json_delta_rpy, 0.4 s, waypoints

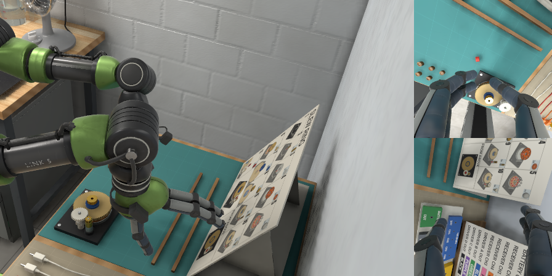R 640 -48 227, 59 19 -78, 75 23 62, 126, tips 0 -75 146, 12 74 147, -12 74 147. L 469 171 111, 0 0 -100, 26 -97 0, 22, tips 0 20 145, 12 -19 147, -12 -19 147. Camera 736 -551 854, -11 77 -62, 97 23 11

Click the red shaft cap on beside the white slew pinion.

{"right": {"position": {"x": 0.0, "y": -0.1, "z": 0.0}, "index": {"index_x": 0.0, "index_y": -0.1, "index_z": 0.0}, "middle": {"middle_x": 0.0, "middle_y": -0.1, "middle_z": 0.0}}, "left": {"position": {"x": 11.4, "y": 13.1, "z": -22.8}, "rotation": {"roll": 0.0, "pitch": -0.1, "yaw": -28.3}, "thumb": {"thumb_x": 0.0, "thumb_y": -0.6, "thumb_z": 0.6}, "middle": {"middle_x": 0.0, "middle_y": 0.0, "middle_z": 0.7}}}
